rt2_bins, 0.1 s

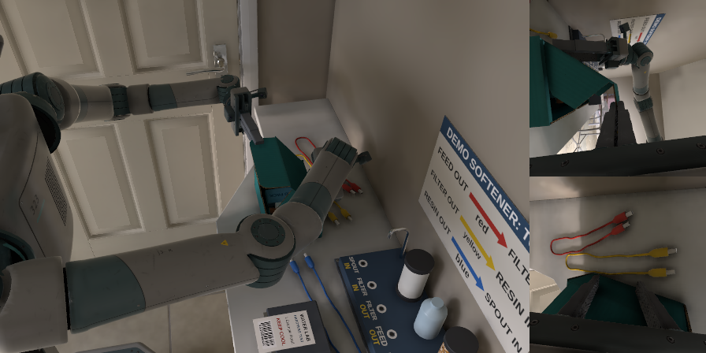R 695 249 54, 0 47 -88, 1 -88 -47, 72. L 551 323 189, 17 -99 -1, 4 0 100, 2. Base. Camera 396 -635 978, 13 72 -68, 98 -18 0

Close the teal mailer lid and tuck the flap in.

0 128 128 128 128 128 128 111 129 128 124 127 106 128 255 128 128 128
